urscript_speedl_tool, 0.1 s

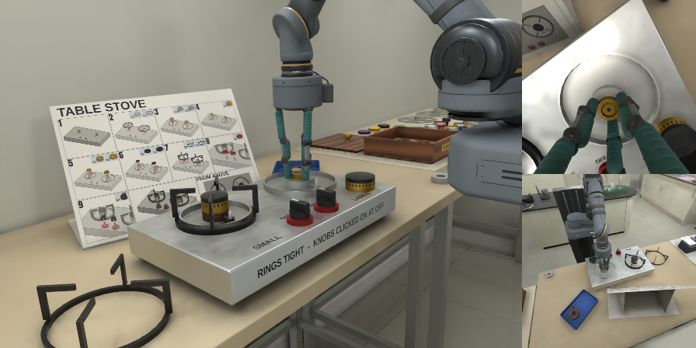R 69 253 907, 0 100 0, 57 0 82, 32. Camera 356, -1 27 96, 100 5 0

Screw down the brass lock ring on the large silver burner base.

speedl(in_tool([0.000, 0.000, -0.005, 0.00, 0.00, 0.00]), a=5)
rq_move(255)
